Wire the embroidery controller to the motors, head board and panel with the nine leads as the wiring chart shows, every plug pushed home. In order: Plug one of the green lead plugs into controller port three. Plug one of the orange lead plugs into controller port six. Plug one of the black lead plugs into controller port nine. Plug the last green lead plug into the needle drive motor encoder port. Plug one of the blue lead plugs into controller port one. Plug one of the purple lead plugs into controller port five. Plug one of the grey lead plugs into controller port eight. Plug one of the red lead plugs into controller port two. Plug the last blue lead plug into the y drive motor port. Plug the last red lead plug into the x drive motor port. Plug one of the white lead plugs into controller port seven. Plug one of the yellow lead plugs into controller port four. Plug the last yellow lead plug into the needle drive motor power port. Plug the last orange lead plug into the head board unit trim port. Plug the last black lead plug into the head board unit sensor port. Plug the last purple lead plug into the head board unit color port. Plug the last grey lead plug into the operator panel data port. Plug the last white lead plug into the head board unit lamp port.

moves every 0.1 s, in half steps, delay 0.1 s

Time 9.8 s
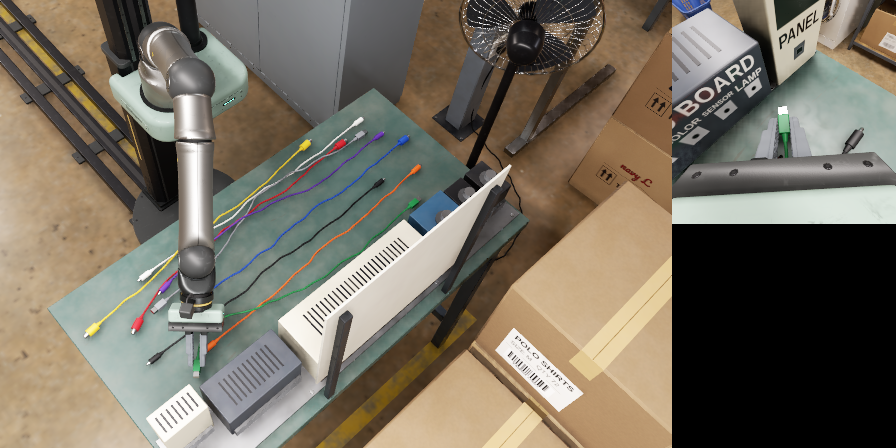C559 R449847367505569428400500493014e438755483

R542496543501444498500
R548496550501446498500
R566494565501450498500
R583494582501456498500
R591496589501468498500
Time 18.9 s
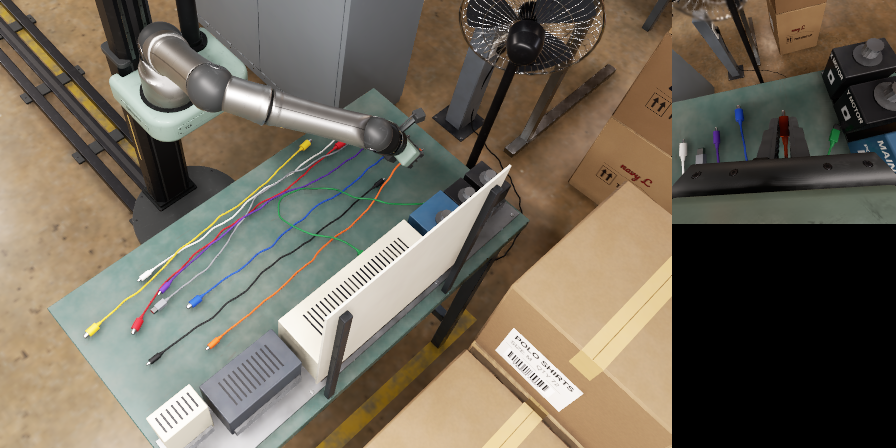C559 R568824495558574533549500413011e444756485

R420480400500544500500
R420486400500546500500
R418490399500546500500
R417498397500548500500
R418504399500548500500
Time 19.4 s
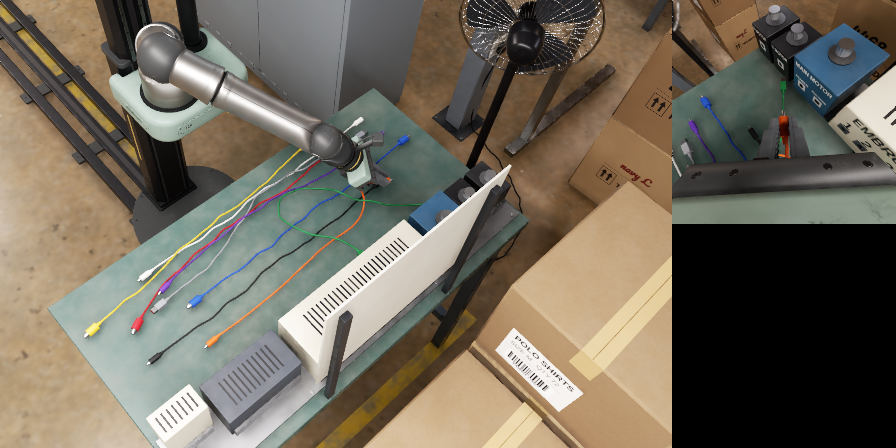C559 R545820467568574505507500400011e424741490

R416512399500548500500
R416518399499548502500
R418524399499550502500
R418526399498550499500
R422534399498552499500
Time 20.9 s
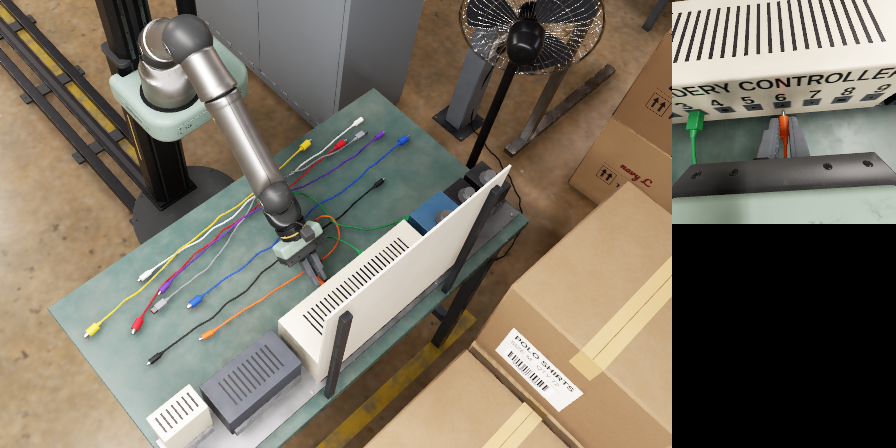C559 R513842415546573450427500432011e440741497

hold
R504502495
R507502492
R510500491
R510500489
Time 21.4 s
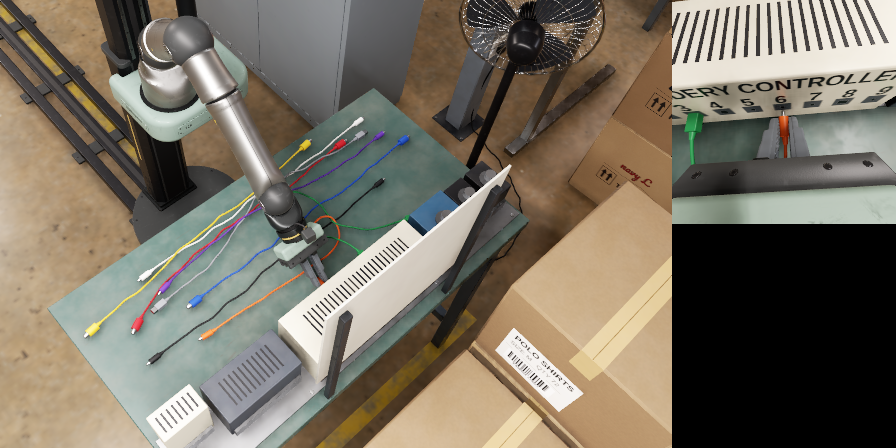C559 R514842414546573450427500432011e441741496

R514500486
R515500482
R514500484
hold
hold
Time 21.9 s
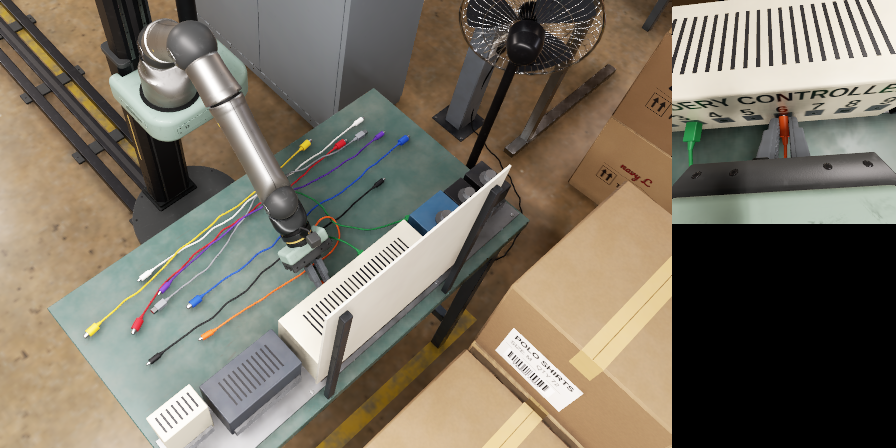C559 R516842412546574451427500432012e443744495

R504500495
R503500499498500499510
hold
hold
hold
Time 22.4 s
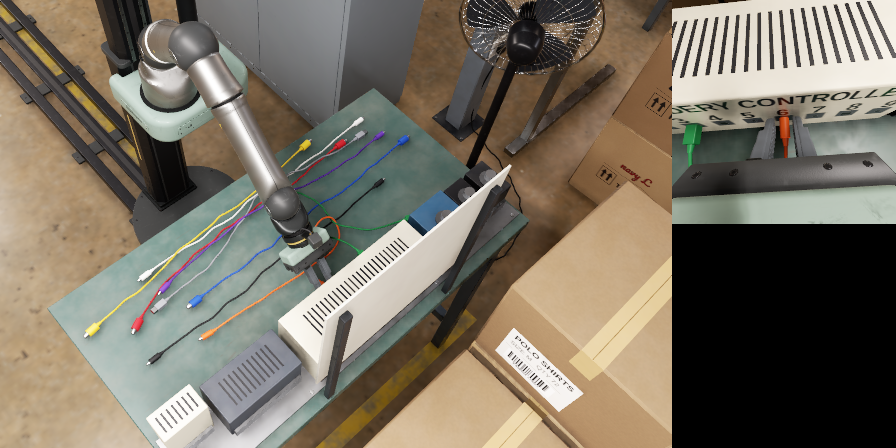C559 R517842412546574450427500432022e443744495

R497496503
R490480511
R484464520501498498500
R487458529501484498500
R494464538500470500500
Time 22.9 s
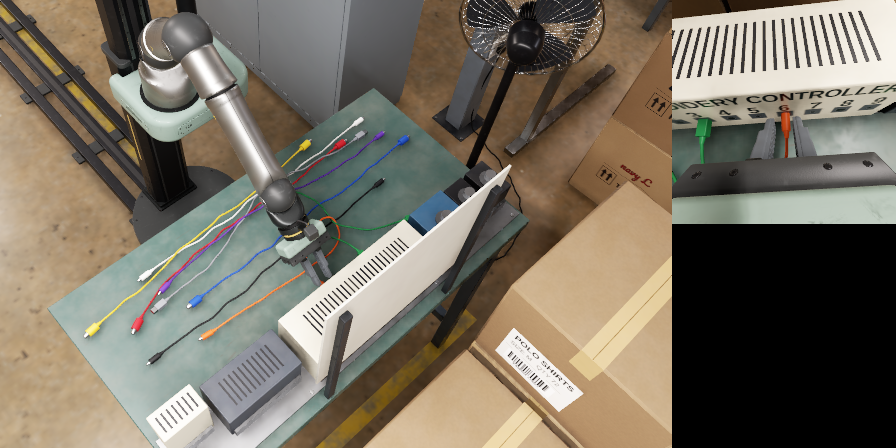C559 R514836416549573453430500428022e436739497

R513474558500460500500
R532482580500452500500
R541488590500450500500
R546490594500448500500
R549494597502448501500
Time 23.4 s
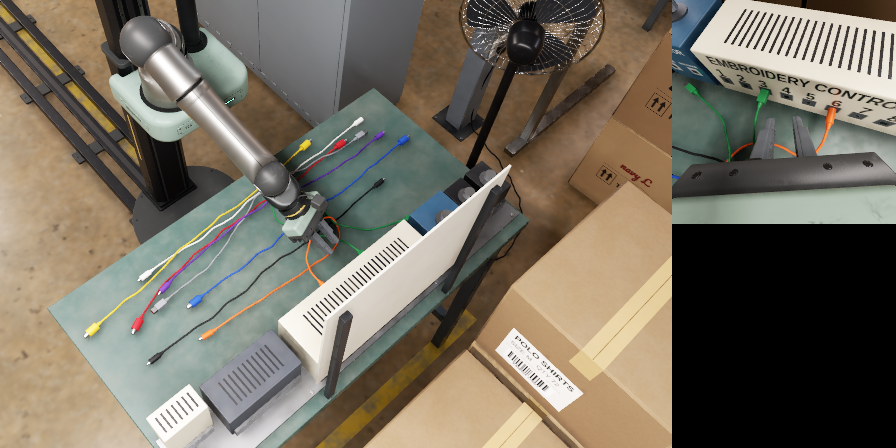C559 R522831437564574477467499406022e419740491

R547498598502448501500
R549500599500448500500
R549502599500450500500
R547506598502450501500
R547508598502450501500
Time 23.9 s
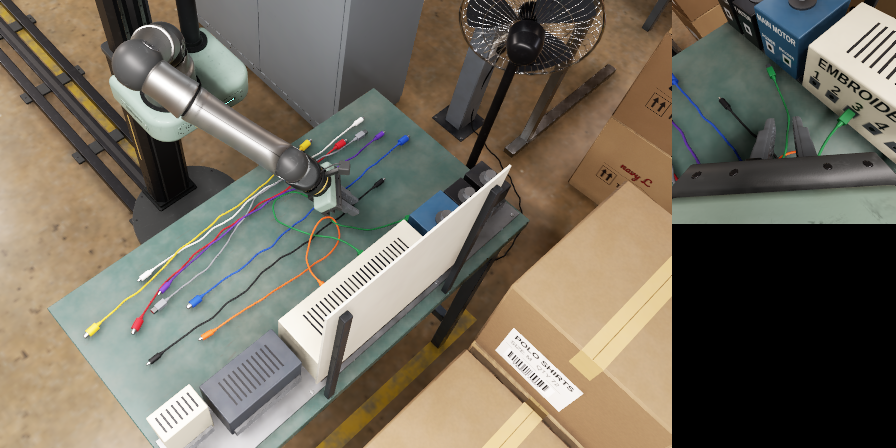C559 R534831462567574506510499401022e417747484

R546510594501450498500
R545514591500450500500
R539520578500454500500
R535528566502460501500
R525536543502468501500
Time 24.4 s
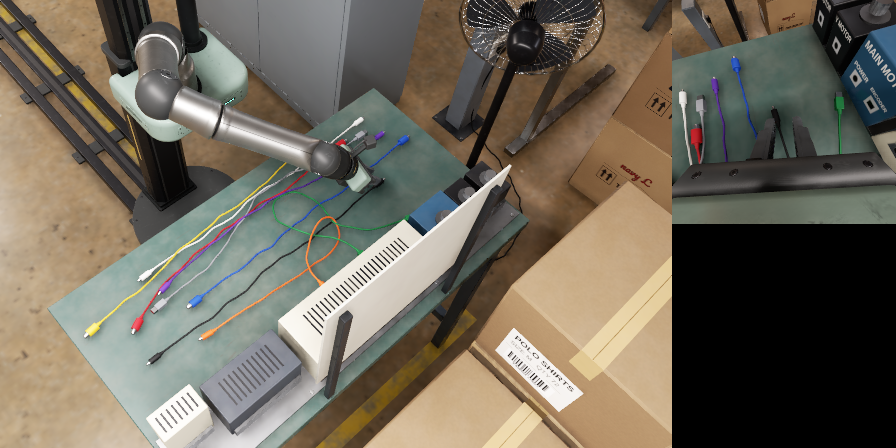C559 R546835486557574536554500416022e427760477

R516540525500476500500
R507526511500488500500
hold
R500500500
hold
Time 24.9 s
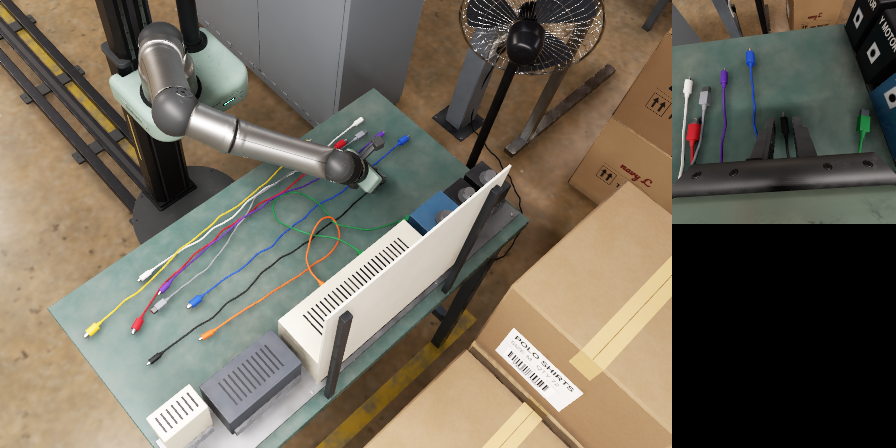C559 R549841491551574544565500424022e434769474

R502504501500498500500
R506520507500494500500
R510538512500490500500
R509542510
R505538504
R502528501
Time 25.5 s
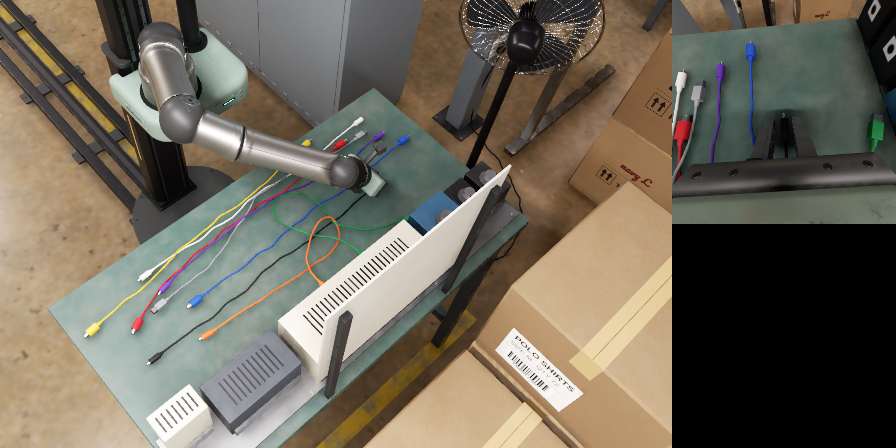C559 R551849493548574546569500428022e438775473

R500520500
hold
hold
R500500500500500500478
hold
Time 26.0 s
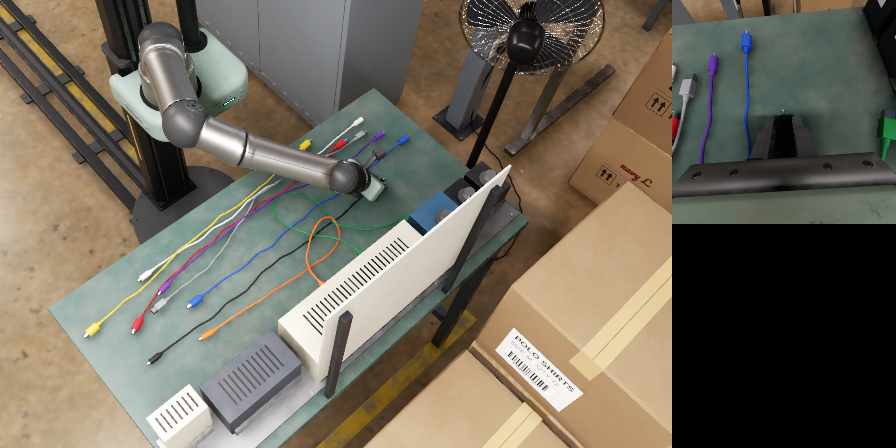C559 R551853493548574546569500428021e438776472

hold
hold
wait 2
R500484500
R501466498
R509444493500504500500
